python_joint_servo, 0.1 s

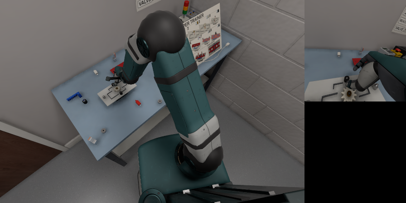R joints -28 34 120 -21 40, 546 300 85, 6 46 -88, 100 -4 4, 23, tips 15 19 124, 15 71 125, 6 43 70. Torso joints 597. Base. Camera 4 163 751, 48 -8 -87, -15 -99 0
arm.servo_j([-0.494, 0.598, 2.090, -0.370, 0.689])
arm.gripper.move(0.023)
arm.move_thumb(0.015, 0.019, 0.124)
arm.move_index(0.015, 0.071, 0.125)
arm.move_middle(0.006, 0.043, 0.070)
torso.move(0.597)
base.move(0.000, 0.000, 0.000)

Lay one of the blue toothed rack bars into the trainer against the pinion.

arm.servo_j([-0.421, 0.578, 2.009, -0.205, 0.498])
arm.gripper.move(0.024)
arm.move_index(0.016, 0.073, 0.125)
arm.move_middle(0.006, 0.043, 0.074)
